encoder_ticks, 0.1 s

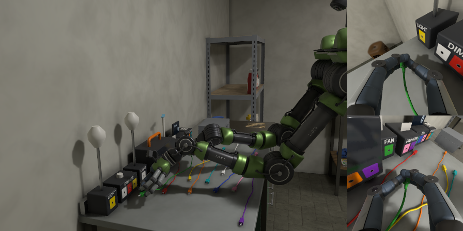R joints -37 36 68 -40 -67 143, 710 20 57, 49 -74 -47, -66 -66 36, 0, tips 0 -7 143, 12 -1 142, -12 14 148. L joints 9 28 82 -18 -58 113, 731 467 59, 24 85 -46, 83 -43 -36, 0, tips 0 7 143, 12 1 142, -12 -14 148. Torso joints 565. Base. Camera 267 1322 526, 36 -91 -20, -93 -36 -4
1626,2456,2820,1592,1291,3672,0,0,-7,143,12,-1,142,-12,14,148,2150,2362,2978,1844,1390,3330,0,0,7,143,12,1,142,-12,-14,148,565,0,0,2048

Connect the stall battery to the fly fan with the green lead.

1622,2442,2860,1613,1284,3632,0,0,3,138,12,-5,140,-12,-7,138,2152,2354,3007,1875,1378,3288,0,0,-5,138,12,5,140,-12,8,137,565,0,0,2048
